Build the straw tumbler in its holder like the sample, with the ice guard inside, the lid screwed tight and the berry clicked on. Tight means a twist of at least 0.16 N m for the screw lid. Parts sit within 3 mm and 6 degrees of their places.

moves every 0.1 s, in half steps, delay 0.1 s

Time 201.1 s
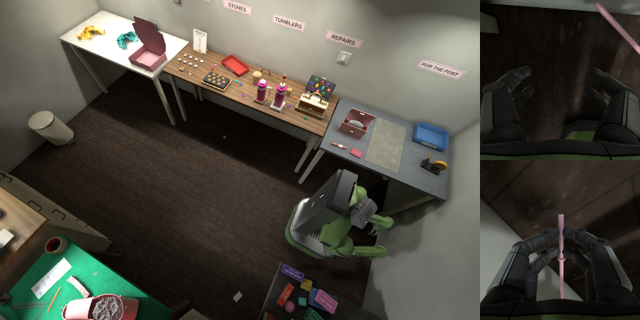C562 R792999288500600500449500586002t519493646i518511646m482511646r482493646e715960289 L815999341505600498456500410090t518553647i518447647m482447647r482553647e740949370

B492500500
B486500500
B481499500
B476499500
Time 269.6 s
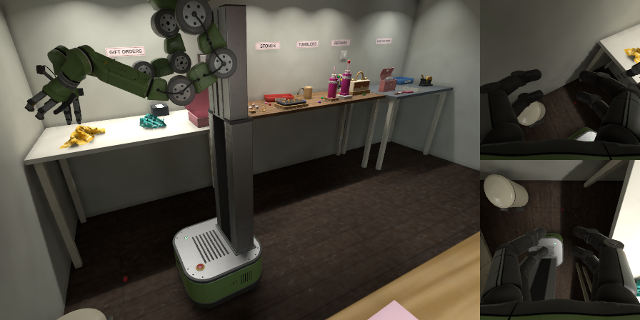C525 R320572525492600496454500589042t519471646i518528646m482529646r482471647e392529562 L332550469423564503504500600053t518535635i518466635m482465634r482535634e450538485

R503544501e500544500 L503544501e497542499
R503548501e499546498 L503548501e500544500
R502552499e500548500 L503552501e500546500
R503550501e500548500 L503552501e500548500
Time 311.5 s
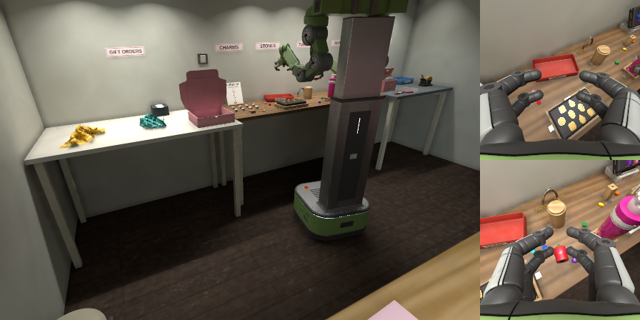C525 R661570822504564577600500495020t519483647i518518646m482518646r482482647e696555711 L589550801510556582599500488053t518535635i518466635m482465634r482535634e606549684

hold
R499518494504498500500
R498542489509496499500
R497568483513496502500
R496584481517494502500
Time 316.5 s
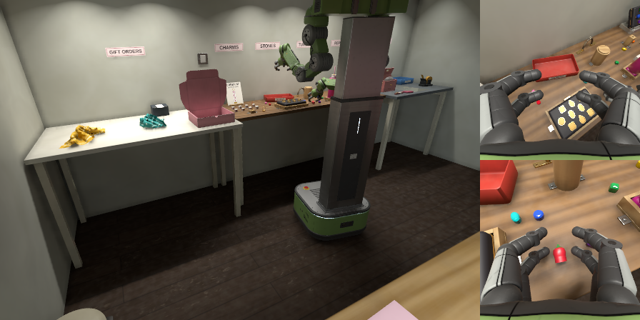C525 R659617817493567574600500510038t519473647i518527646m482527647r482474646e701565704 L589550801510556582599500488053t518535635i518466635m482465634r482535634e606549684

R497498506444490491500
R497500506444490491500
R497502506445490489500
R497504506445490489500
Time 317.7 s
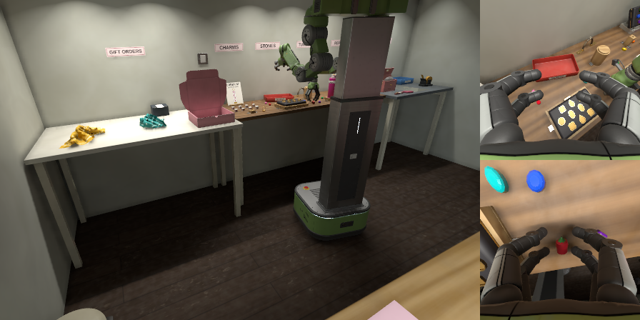C525 R657618818499600501597501524038t519473647i518527646m482527647r482474646e686539747 L589550800510556582599500488053t518535635i518466635m482465634r482535634e606549684

R500498500
hold
R502506499500498500500
R504514502499496498500
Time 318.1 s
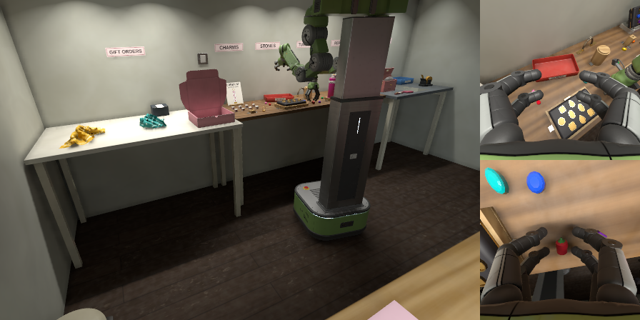C525 R657618818499600501597500524038t519473647i518527646m482527647r482474646e686538748 L589550801510556582599500488053t518535635i518466635m482465634r482535634e606549684

R504516502
R501512502
R502508499
R502504499
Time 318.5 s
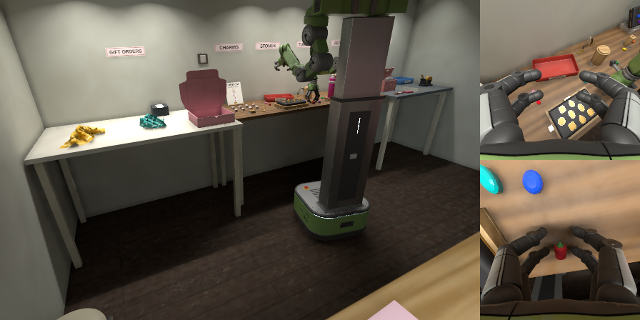C525 R657622819500600500597500525038t519473647i518527646m482527647r482474646e685538750 L589550801510556582599500488053t518535635i518466635m482465634r482535634e606549684

hold
hold
hold
Rt500505500i500495500m500495500r500504500
hold
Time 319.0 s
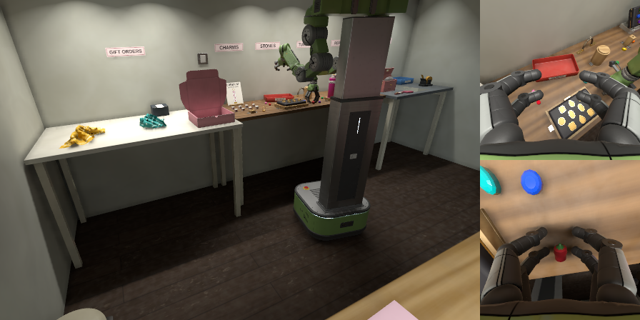C525 R657622819500600500597500525038t519473647i518527646m482527647r482474646e685539750 L589550801510556582599500488053t518535635i518466635m482465634r482535634e606549684

Rt500505500i500495500m500495500r500504500
Rt500505500i500495500m500495500r500504500
Rm500496500r500504500
Rt500504499i500495499m500494499r500505499
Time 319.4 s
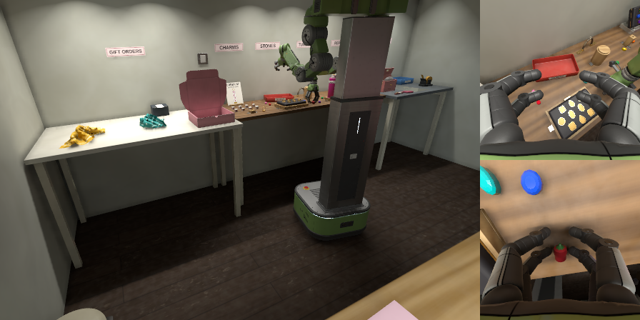C525 R657622819500600500597500525024t519480647i518520646m482521647r482479646e685539750 L589550801510556582599500488053t518535635i518466635m482465634r482535634e606549684

Rt500512496i500483494m500483494r500516495
Rt499500500i500499500m500499500r500502500
Rt500497501i500504502r500501501
Ri500508503
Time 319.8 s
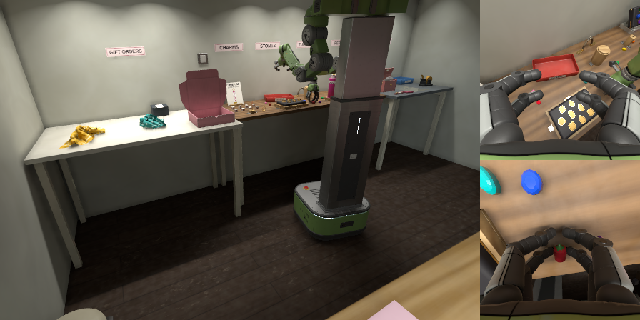C525 R657622819500600500597500525010t518486645i518512644m482518647r482481646e685539750 L589550801510556582599500488053t518535635i518466635m482465634r482535634e606549684

hold
Rr500502500
hold
Rr500503499
hold
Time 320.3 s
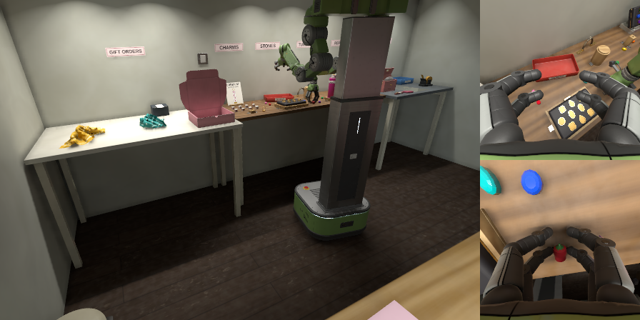C525 R657622819500600500597500525020t519482646i518518647m482519647r482480647e685538750 L589550801510556582599500488053t518535635i518466635m482465634r482535634e606549684

R501486497
R501466497
R505444501m500498499
R514426504502500499500r500503499
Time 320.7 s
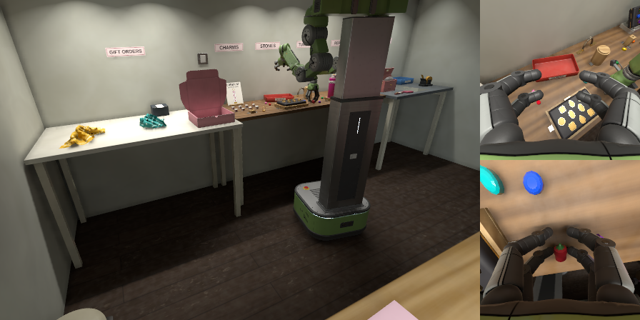C525 R657619819500600500597500525020t519482646i518518647m482520647r482481647e685538749 L589550801510556582599500488053t518535635i518466635m482465634r482535634e606549684

R526412508511502498500 L511500503
R538406513523508496500 L528504512
R547406517537514492500m500497499e523516445 L549510524503504501500
R547406517548518490500e522530431 L569514538507510500500e503504510
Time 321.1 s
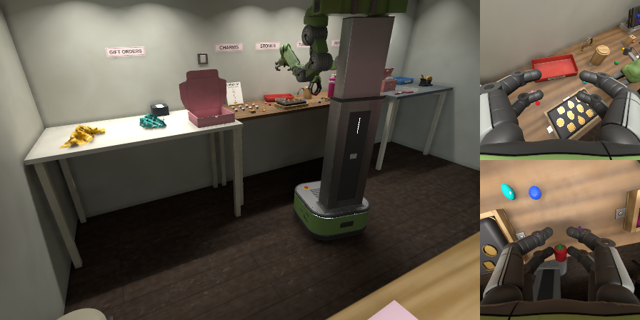C525 R662602821501600509597497523020t519482646i518518647m482520647r482481647e689536743 L591550802510556582599500488053t518535635i518466635m482465634r482535634e607549684

R543408514555518491500e512518461 L583516546512516497500e507512519
R543408514560518492500 L587518549516522495500
R543410514562518496500m500496499 L588522551519528496500
R544408516563518497500 L588520551519528496500
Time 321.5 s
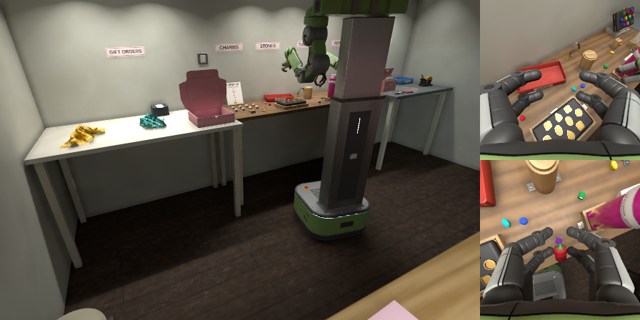C525 R673580826512586549599484504020t519482646i518518647m482519647r482481647e695544724 L610555813522548585597500475053t518535635i518466635m482465634r482535634e609552689

R545410518563516497500 L588520551519528493500
R545412518564514499500 L589520552518528492500
R545412518564512502500r500503499 L589520552518528492500
R543412519565510504500m500496499 L589520552518530492500
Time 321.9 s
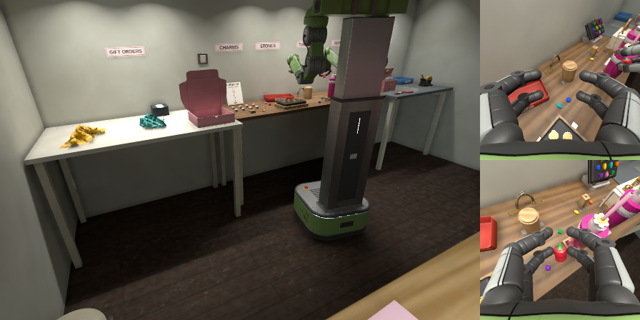C525 R681563830519561577598485488020t519482646i518518647m482519647r482481647e698549715 L627558822539538584591500458053t518535635i518466635m482465634r482535634e610554695

R546412519563508505500 L588520551517530490500
R550414522560506504500 L588520551516528488500
R560432527550504503500m500496499 L589520552516526488500
R576458534536502502500 L589520552515524489500
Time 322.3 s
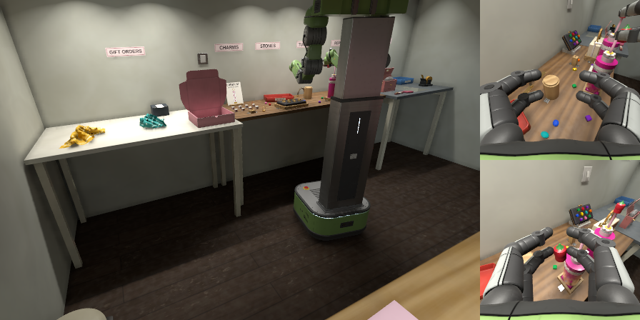C525 R691543835523523594597495477020t519482646i518518647m482519647r482481647e702556708 L646563833558525577580500440053t518535635i518466635m482465634r482535634e611555708

R573484534519500501500 L586518552511520491500
R554500524509500499500r500504499 L584516548508514493500
R530504512 L569512538504508495500
R516504504m500496499 L546508524
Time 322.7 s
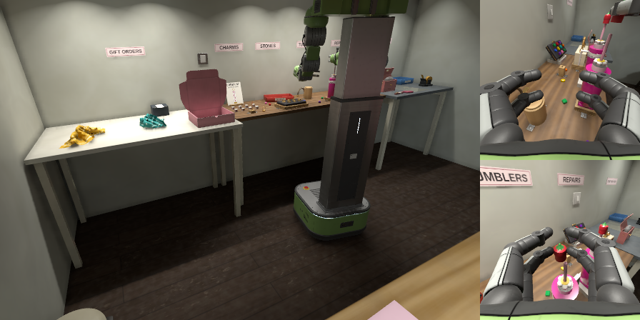C525 R705538842524507597597499476020t519482646i518518647m482519647r482481647e705558709 L666567844570515570570500429053t518535635i518466635m482465634r482535634e616551723

R507500500 L526502513
Rm500495499 L513500506
R501498497 L506498503
hold
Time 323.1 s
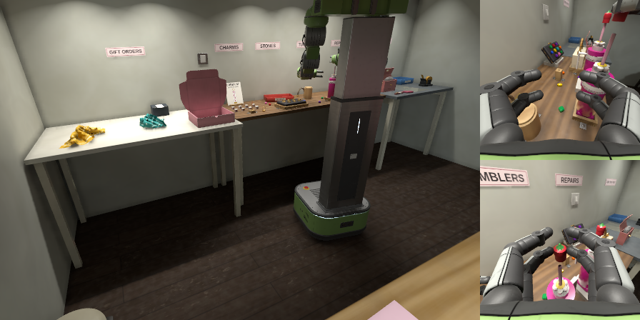C525 R708539843524507597597500476020t519482646i518518647m482519647r482481647e705558709 L673569848571514569569500428053t518535635i518466635m482465634r482535634e619547729

L502498499
hold
R498498497
Rr500505499
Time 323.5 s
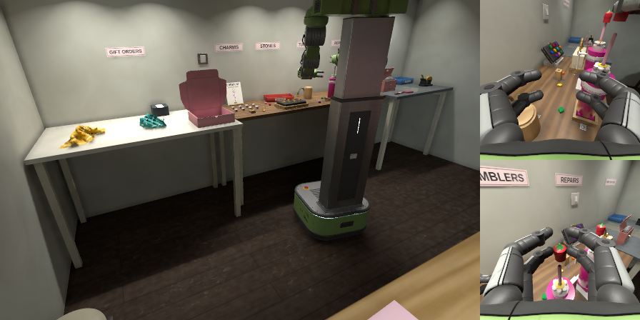C525 R708539843524507597597499476020t519482646i518518647m482518647r482481647e705558709 L674569849571514569569500428053t518535635i518466635m482465634r482535634e620547729

hold
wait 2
R496498498 L495496496
Rr500505498
hold
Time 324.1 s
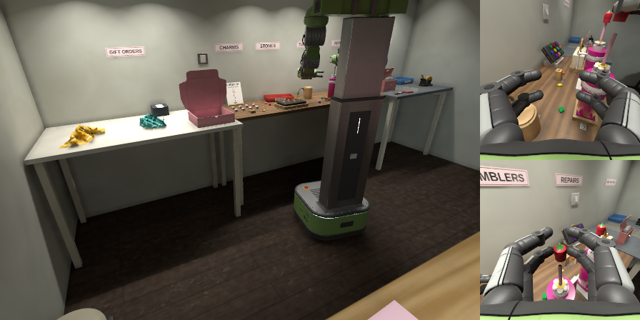C525 R708539843524507597597499476020t519482646i518518647m482518647r482481647e705558710 L673569848571514569570500428053t518535635i518466635m482465634r482535634e620547729

R498496497
hold
hold
R501508497494500506500
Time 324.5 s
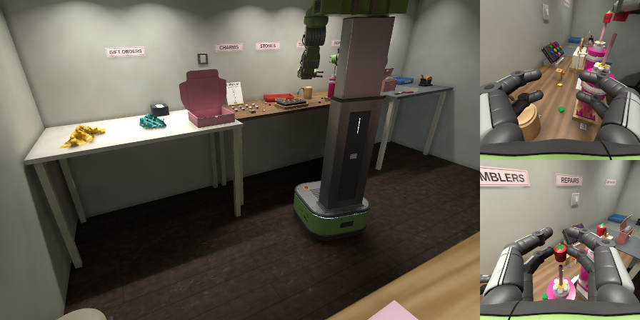C525 R707539843524507597597499476020t519482646i518518647m482519647r482482646e705558710 L673569848571514569570500428053t518535635i518466635m482465634r482535634e620547729

R501516497490500511500
R501516497491500508500m500495498
R501512497
R499508498498500501500
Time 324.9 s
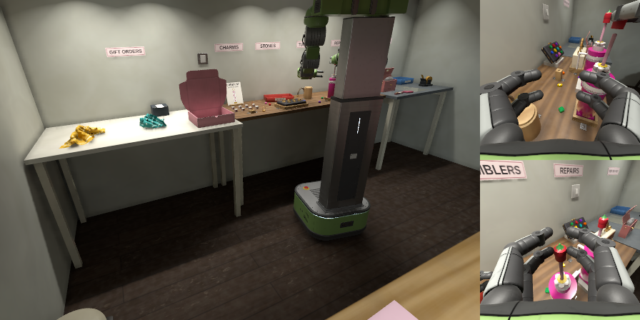C525 R708542843524513596597503476020t519482646i518518647m482518647r482481646e705557710 L673569848571514569570500428053t518535635i518466635m482465634r482535634e620547729

R498504497
hold
L498498497
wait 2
R499500498
R499502498
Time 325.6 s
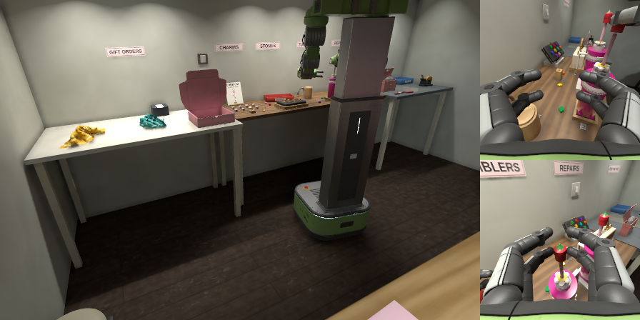C525 R708543843524514596597503476020t519482646i518518647m482518646r482481646e705557710 L673569848571514569570500428053t518535635i518466635m482465634r482535634e619547729

R499506498r500505499
R499506498
R499506498
R498504497
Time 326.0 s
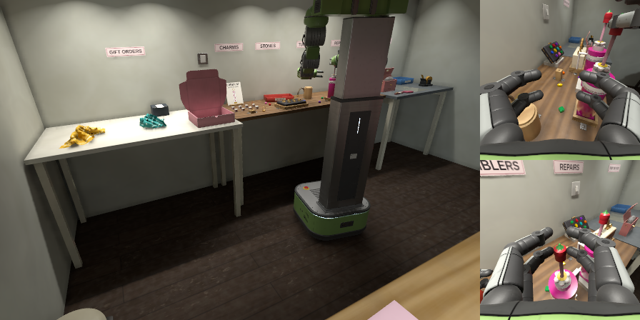C525 R708545843524514596597503476020t519482646i518518647m482518646r482481647e705558710 L673569848571514569570500428053t518535635i518466635m482465634r482535634e619547729

R500502496
R500500496
Rr500506498
hold
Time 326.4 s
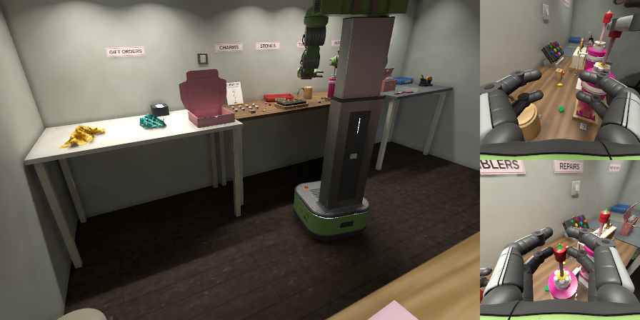C525 R708545843524514596597503476020t519482646i518518647m482518646r482481647e705558709 L673569848571514569570500428053t518535635i518466635m482465634r482535634e619547729

hold
R499500498m500495499
hold
R499502498
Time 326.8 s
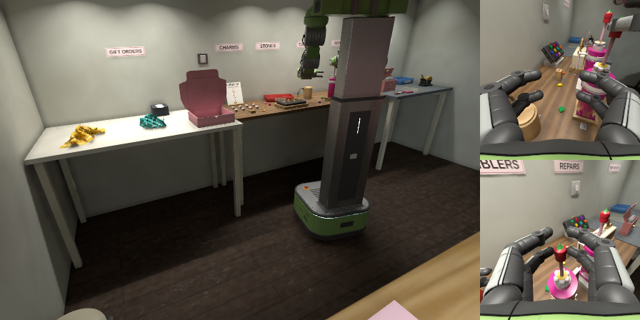C525 R708546843523514596597503476020t519482646i518518647m482519647r482482647e705558709 L673569848571514569570500428053t518535635i518466635m482465634r482535634e619547729

hold
hold
hold
Rt500494500i500506500m500501499r500499499
Rt500490500i500510500m500506499r500494499
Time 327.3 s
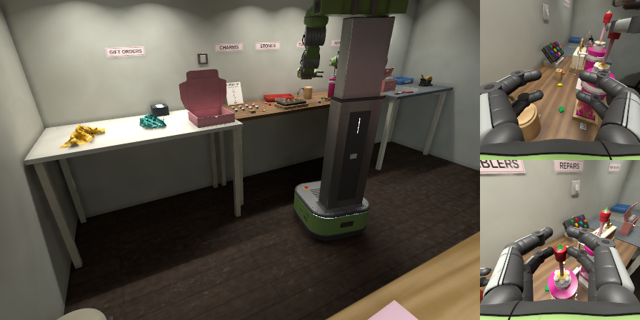C525 R708546843524514596597503476021t519482646i518518647m482519647r482482646e705558709 L673569848571514569570500428053t518535635i518466635m482465634r482535634e619547729

Rm500508499r500492499
Rm500508500r500492500
hold
Rr500497501
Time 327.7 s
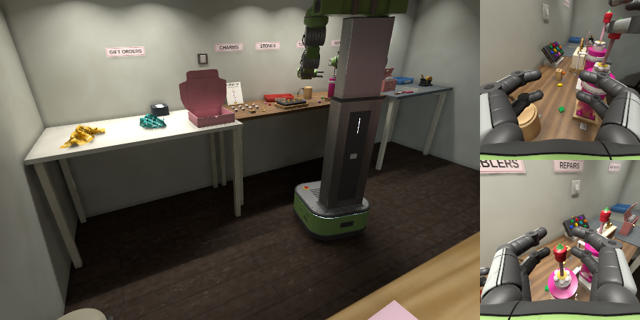C525 R708546843524514596597503476040t519472646i518528647m482528646r482473646e705558709 L673569848571514569570500428053t518535635i518466635m482465634r482535634e619547729

hold
hold
R499496498490506503500t500494500i500506500m500506500r500494500
R498494501482512506500t500488500i500512500m500512500r500489500
R498492501478516506500t500484500i500516500m500516500r500484500
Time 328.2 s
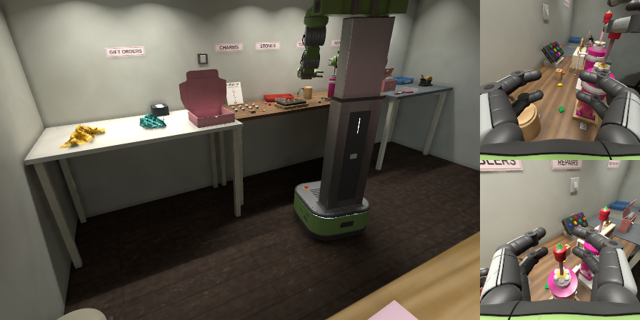C525 R708546843526518595596504473046t519469646i518530647m482531646r482469647e705558710 L673569848571514569570500428053t518535635i518466635m482465634r482535634e619547729

R498492501476516507500t500483500i500518500m500518500r500482500
R497490502475516508500t500483500i500518500m500518500r500482500
R498492501475516508500
R498492501475516508500
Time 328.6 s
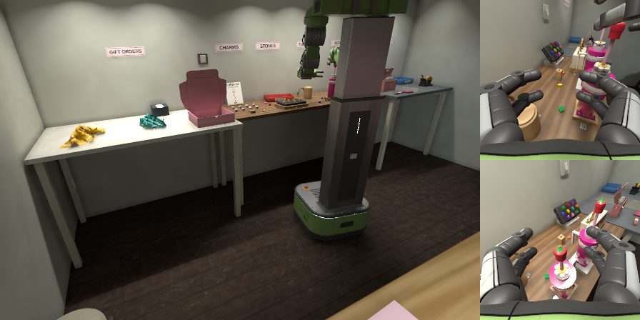C525 R708545844536538585592503460091t519446647i518553647m482553647r482447647e702550720 L673569848571514569570500428053t518535635i518466635m482465634r482535634e619547729

R498494501476516510500
R499494503476516510500
R501496502478518510500
R500496500479518512500
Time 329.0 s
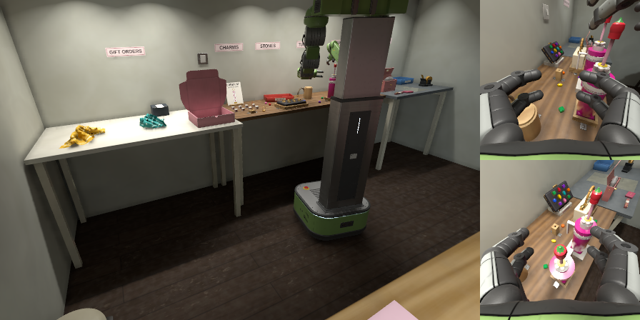C525 R708545845542552574587502450095t519444647i518555647m482555646r482445647e699544728 L673569848571514569570500428053t518535635i518466635m482465634r482535634e619547729

R499498498479518512500
R500498500479518515500
R500498500479518515500
R502498499480520517500
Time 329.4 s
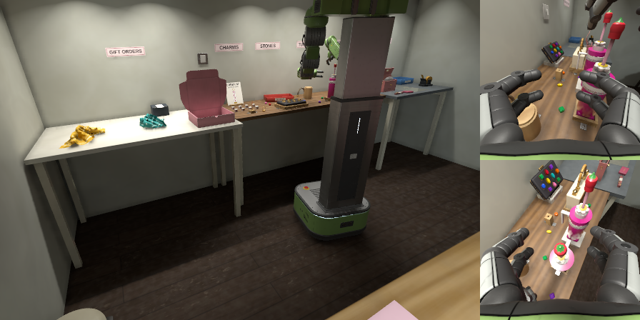C525 R708546845545569557578502437095t519444647i518555647m482556646r482445647e697532739 L673569848571514569570500428053t518535635i518466635m482465634r482535634e619547729

R502502499479522519500
R500504500478524522500
R500504500478524522500
R502506499478524522500
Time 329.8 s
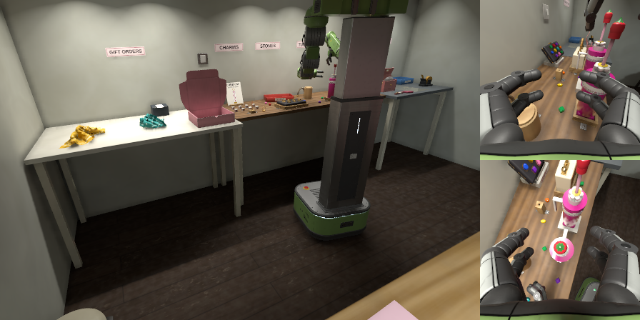C525 R709547845541583538566502425095t519444647i518555647m482556646r482445647e697522749 L673569848571514569570500428053t518535635i518466635m482465634r482535634e619547729

R501508497481524523500
R501510497484526524500
R499512498485526525500
R499516498485526525500
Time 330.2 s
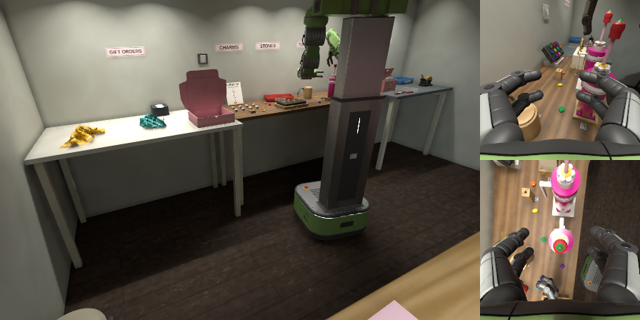C525 R709550845533592522552501415095t519444647i518555647m482556646r482445647e698514756 L673569848571514569570500428053t518535635i518466635m482465634r482535634e619547729

R500518496487526526500
R500524496489524525500
R500530496489524525500
R500536496491522524500
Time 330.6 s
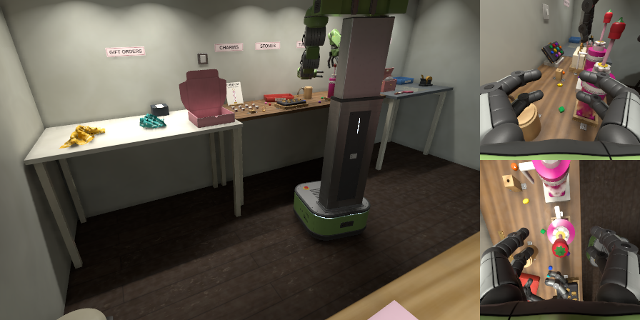C525 R708555844518598508535501406095t519444647i518555647m482556646r482445647e702509763 L673569848571514569570500428053t518535635i518466635m482465634r482535634e619547729

R498540497493518523500
R500538496494514517500
R498528497496512514500
R497518495498508508500
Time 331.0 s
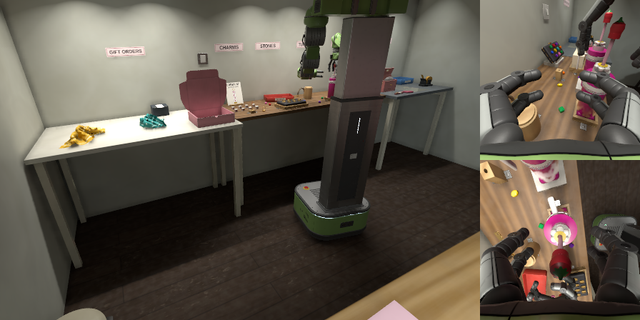C525 R708563844504600500522499403095t519444647i518555647m482556646r482445647e707511766 L673569849571514569570500428053t518535635i518466635m482465634r482535634e619547729

R499510494500504504500
R500504496
R498502497501500502500
hold
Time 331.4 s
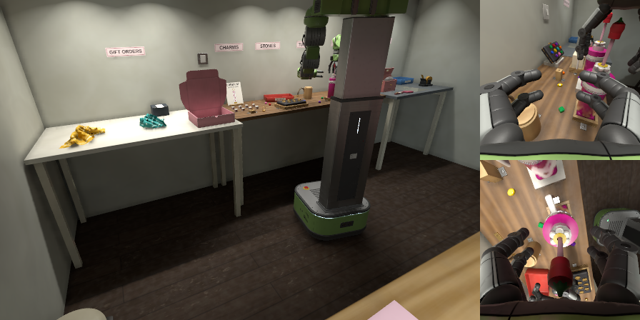C525 R708566844500600500520500402095t519444647i518555647m482556646r482445647e708513767 L673569848571514569570500428053t518535635i518466635m482465634r482535634e619547729

hold
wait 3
R499496494
hold
R499498494
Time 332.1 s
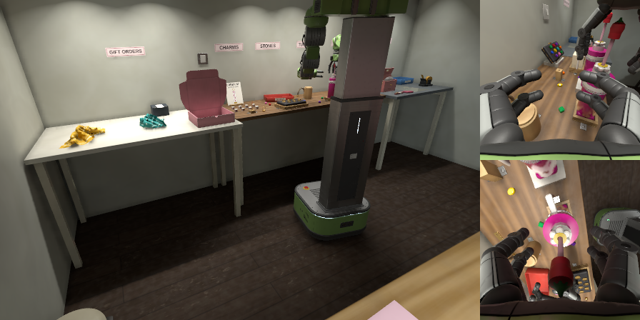C525 R708566844500600500520500402095t519444647i518555647m482556646r482445647e708513767 L673569848571514569570500428053t518535635i518466635m482465634r482535634e619547729

hold
hold
R500504496
R500510496
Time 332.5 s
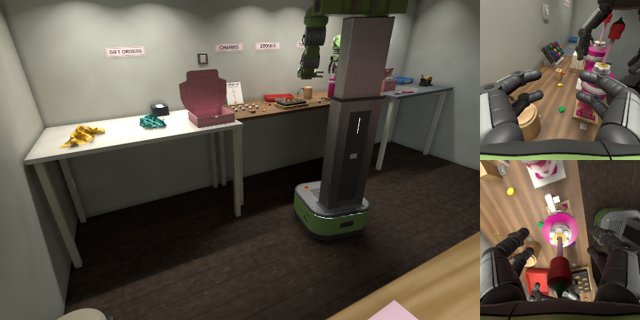C525 R708566844500600500520500402095t519444647i518555647m482556646r482445647e708513766 L673569848571514569570500428053t518535635i518466635m482465634r482535634e619547729

R499512494
R497510495
R498508497
R498508497
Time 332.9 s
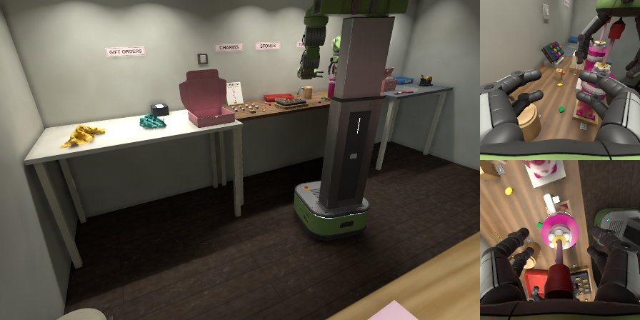C525 R708569844500600500520500402095t519444647i518555647m482556646r482445647e708515766 L673569848571514569570500428053t518535635i518466635m482465634r482535634e619547729

R498506497
R500506496
R500506496
R500506496
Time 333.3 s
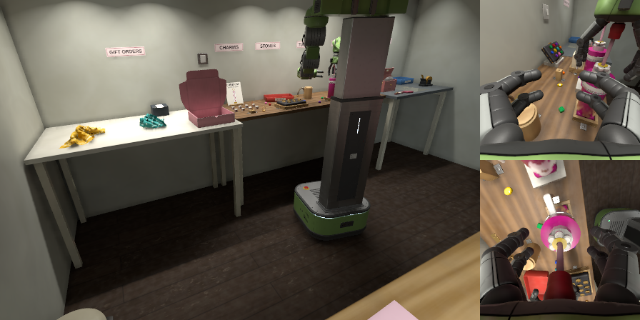C525 R708571844500600500520500402095t519444647i518555647m482556646r482445647e708516766 L673569848571514569570500428053t518535635i518466635m482465634r482535634e619547729

hold
hold
R498508497
R498512497
R500516496
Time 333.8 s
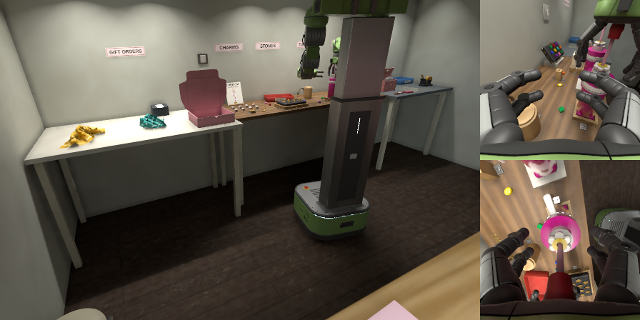C525 R708571844500600501520500402095t519444647i518555647m482556646r482445647e708516766 L673569848571514569570500428053t518535635i518466635m482465634r482535634e619547729

R500520496
R500524496
R500528496
hold
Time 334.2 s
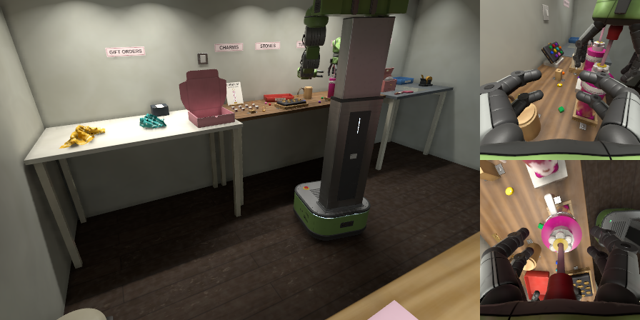C525 R708571844500600502520502402095t519444647i518555647m482556646r482445647e708517767 L673568848571514569570500428053t518535635i518466635m482465634r482535634e619547729

hold
R501532495
R500538493
R500540493
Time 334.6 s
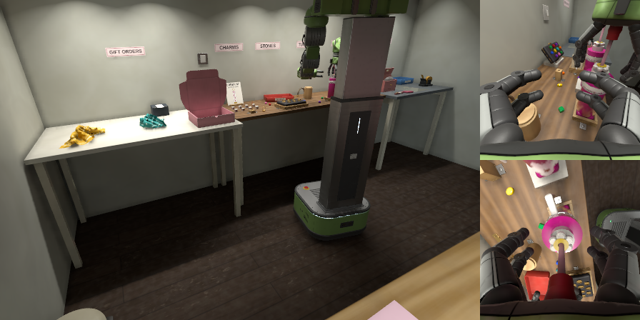C525 R708572845500600502520502402095t519444647i518555647m482556646r482445647e708517767 L673568848571514569570500428053t518535635i518466635m482465634r482535634e619547729

R502544492
hold
R500546493
hold
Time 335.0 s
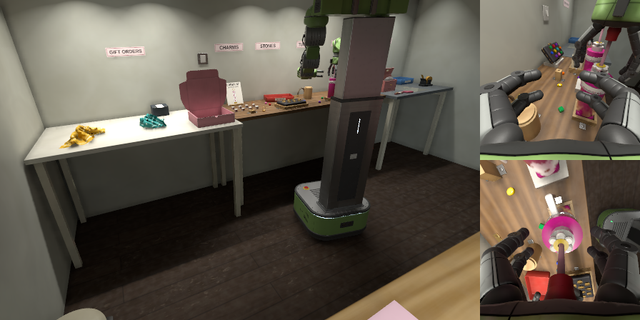C525 R708572844500600503520503402095t519444647i518555647m482556646r482445647e708517767 L673568847571514569570500428053t518535635i518466635m482465634r482535634e619547730

R502546492
hold
R502548492
R502552492
R504554491
R503558489
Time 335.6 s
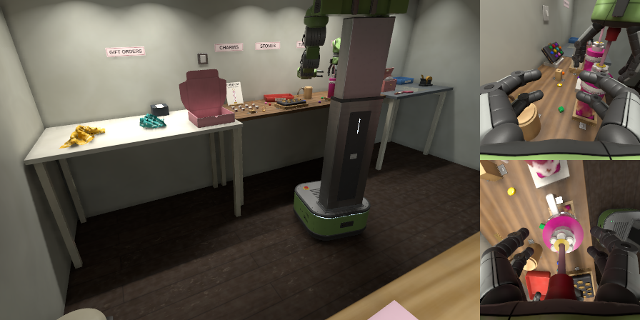C525 R708572845500600503520503402095t519444647i518555647m482556646r482445647e708517767 L673568847571514569570500428053t518535635i518466635m482465634r482535634e619547730

hold
hold
R504550491
R502544492
R502536492
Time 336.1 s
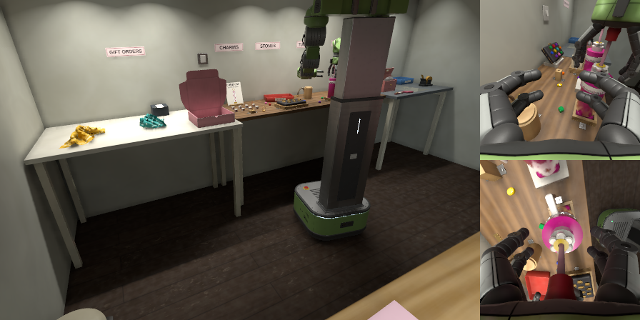C525 R708572845500600503520503402095t519444647i518555647m482556646r482445647e708517767 L673568848571514569570500428053t518535635i518466635m482465634r482535634e619547730

R501528490
R501520490
R500512493
R500506493
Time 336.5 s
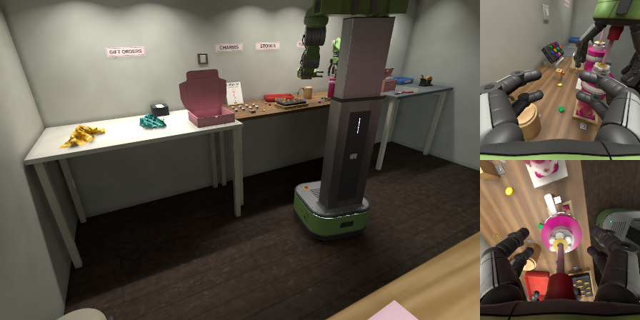C525 R708571844500600501520501402095t519444647i518555647m482556646r482445647e708517767 L673569848571514569570500428053t518535635i518466635m482465634r482535634e619547729

R500500493
R500494493
R499488494
R499480494
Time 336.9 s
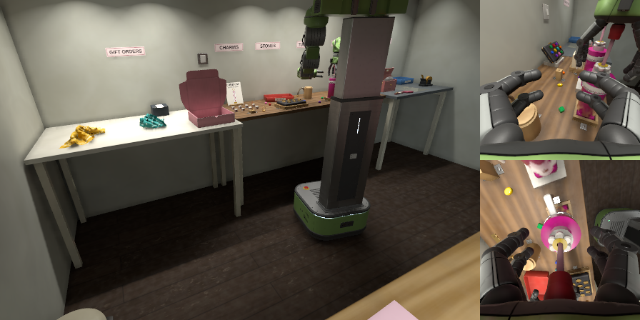C525 R708571844500600500520500402095t519444647i518555647m482556646r482445647e708516766 L673569849571514569570500428053t518535635i518466635m482465634r482535634e619547729

R499474494
R499476494
R497482495
R498490497
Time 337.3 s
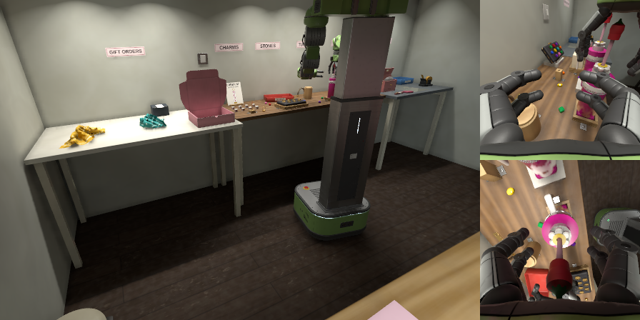C525 R708566844500600500520500402095t519444647i518555647m482556646r482445647e708514766 L673569848571514569570500428053t518535635i518466635m482465634r482535634e619547729

hold
hold
R499500494
hold
hold
